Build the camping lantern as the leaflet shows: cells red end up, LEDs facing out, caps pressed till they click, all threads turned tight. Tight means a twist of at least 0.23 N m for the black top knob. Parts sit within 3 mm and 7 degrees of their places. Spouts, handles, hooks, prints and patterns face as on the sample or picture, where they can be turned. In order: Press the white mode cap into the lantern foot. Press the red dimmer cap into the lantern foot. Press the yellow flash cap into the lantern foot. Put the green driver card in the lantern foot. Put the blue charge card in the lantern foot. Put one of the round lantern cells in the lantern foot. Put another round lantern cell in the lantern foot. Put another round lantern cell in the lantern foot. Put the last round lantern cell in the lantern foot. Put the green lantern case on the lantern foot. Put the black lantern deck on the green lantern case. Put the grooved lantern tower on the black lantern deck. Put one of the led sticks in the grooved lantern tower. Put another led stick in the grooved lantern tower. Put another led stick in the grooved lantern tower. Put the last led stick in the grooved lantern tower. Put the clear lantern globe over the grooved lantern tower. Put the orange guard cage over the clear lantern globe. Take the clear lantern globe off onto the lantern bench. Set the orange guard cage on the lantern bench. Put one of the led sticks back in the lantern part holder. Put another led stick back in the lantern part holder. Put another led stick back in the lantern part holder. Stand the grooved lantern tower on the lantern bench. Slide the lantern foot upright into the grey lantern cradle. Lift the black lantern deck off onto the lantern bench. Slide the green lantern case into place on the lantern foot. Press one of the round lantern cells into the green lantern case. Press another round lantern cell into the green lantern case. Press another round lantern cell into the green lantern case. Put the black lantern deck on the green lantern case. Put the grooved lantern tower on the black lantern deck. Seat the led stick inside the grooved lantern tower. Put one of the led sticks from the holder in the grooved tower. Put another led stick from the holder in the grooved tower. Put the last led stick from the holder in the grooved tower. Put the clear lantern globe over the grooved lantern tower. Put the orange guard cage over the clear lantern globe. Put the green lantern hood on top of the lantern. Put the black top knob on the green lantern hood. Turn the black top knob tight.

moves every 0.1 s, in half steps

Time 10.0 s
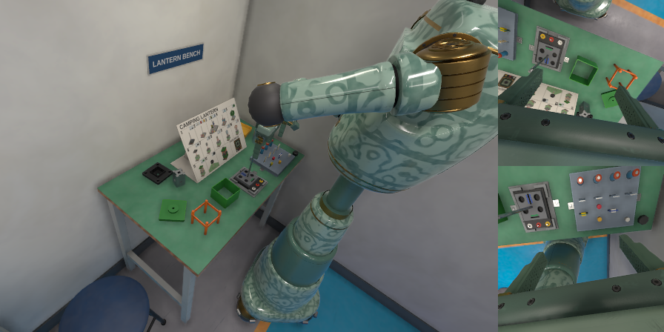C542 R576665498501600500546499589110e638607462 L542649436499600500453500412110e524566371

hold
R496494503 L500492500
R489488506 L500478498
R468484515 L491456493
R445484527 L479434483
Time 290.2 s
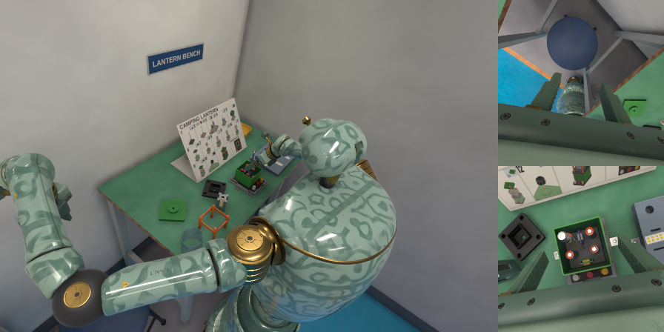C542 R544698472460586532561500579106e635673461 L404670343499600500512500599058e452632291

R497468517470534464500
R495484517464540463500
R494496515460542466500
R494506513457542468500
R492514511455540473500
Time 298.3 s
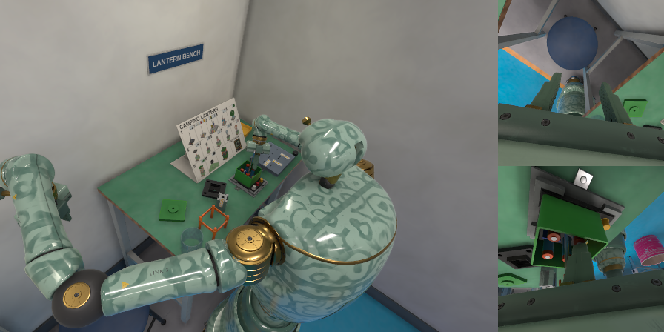C542 R548711474502588453600500504000e613662469 L404671343499600500512500599058e452632291

R502474500
R502480498
R500492500
hold
hold
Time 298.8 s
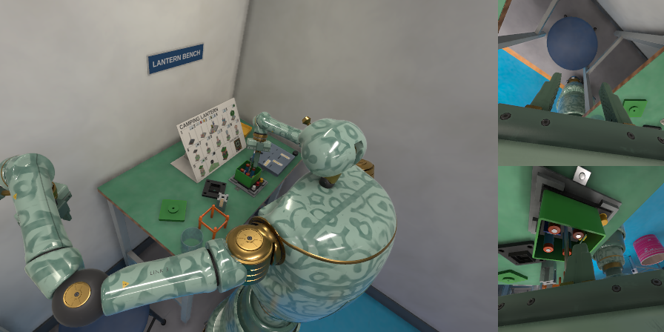C542 R548707474502589454600500504000e613659470 L404670343499600500512500599058e452632291

R503494504500494500500
R502490512502486502500
R496488525506472501500
R489488532508462501500
R475490532510456502500
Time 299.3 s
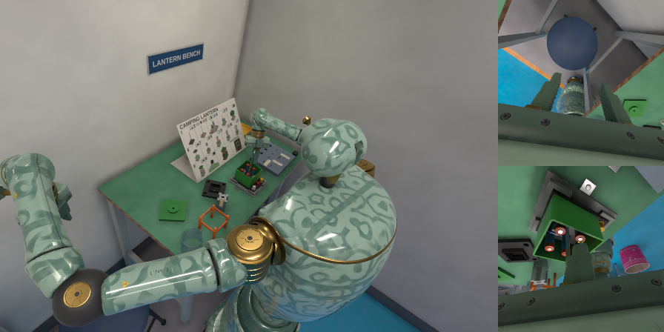C542 R547705479510590458597500523000e607656470 L404670343499600500512500599058e452632291

R463492524511454504500
R455494509511452504500
R453498495511452504500
R458502478509452507500
R468504464509454507500e480504491
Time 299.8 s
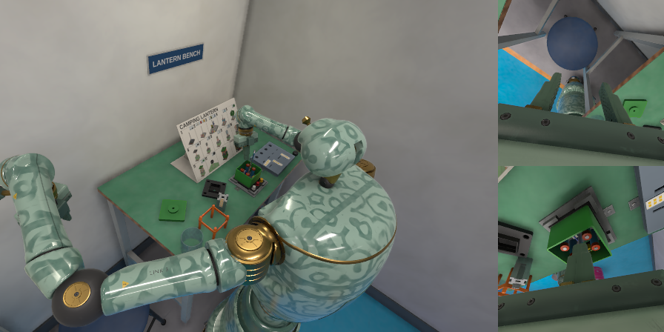C542 R537704481521594471581500559000e591655467 L404670343499600500512500599058e452632291

R485508456507454507500e502504500
R499510456505456507500
R509512464503464508500
R513510478503474506500
R510508488503484504500
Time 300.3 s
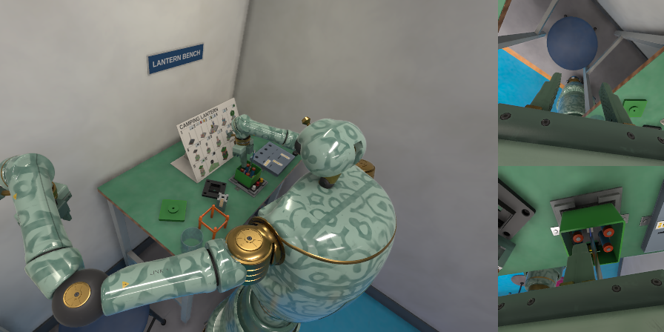C542 R535707470523596487550500586000e594658467 L404670343499600500512500599058e452632291

R505504495500492502500
R504502497
hold
R502500500500500500500
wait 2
R500504500
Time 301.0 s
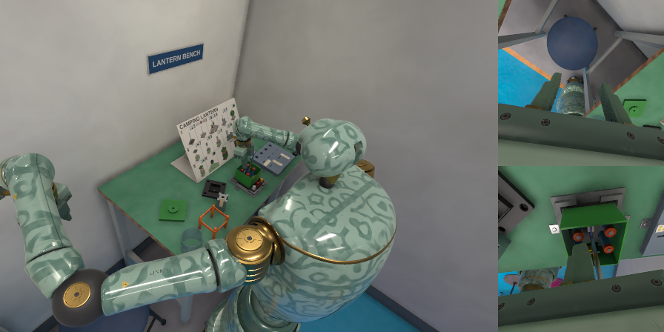C542 R536707470522597488547500588000e595659467 L404670343499600500512500599058e452632291

R500510500
R500516500502500500500
R500516498
R499516496
R499514496
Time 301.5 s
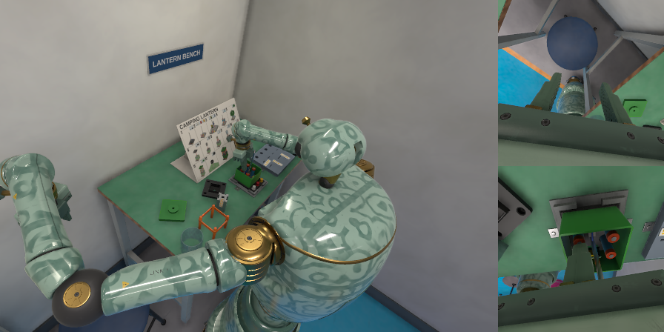C542 R536711470523597489547499588000e595662465 L404670343499600500512500599058e452632291

R499518496
R501522496500500498500
hold
R504522497
hold
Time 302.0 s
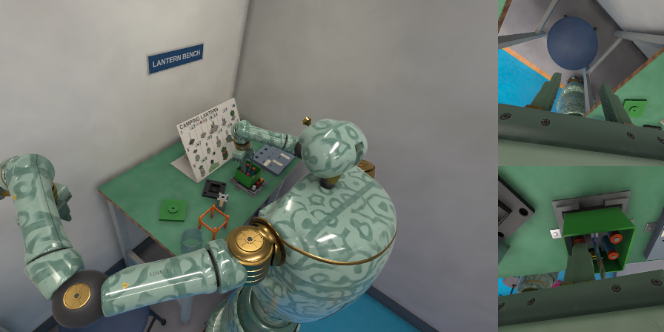C542 R535711469522597489547499588000e594662465 L404670343499600500512500599058e452632291

hold
R504510499
R502496500
R502484500
R502474500
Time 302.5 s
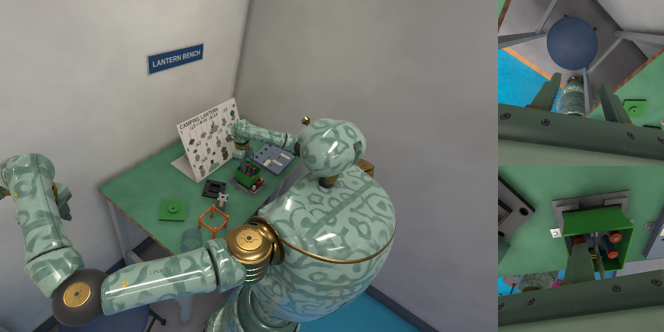C542 R535710469523597488547499588000e594660466 L403671343499600500512500599058e452632291

R502478500
hold
hold
hold
R499488496500498502500
